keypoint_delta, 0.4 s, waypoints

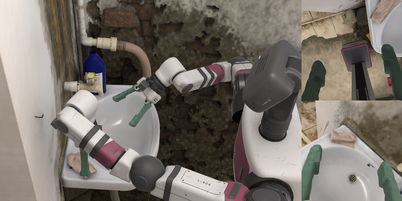R -53 1185 1111, -74 58 -35, -50 -13 85, 100. L -151 1117 865, 0 100 0, 3 0 100, 100. Camera 2209, 2 71 70, 100 -3 0

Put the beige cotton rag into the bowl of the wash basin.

R379516418525540526564571546 L500509499501500500501500500
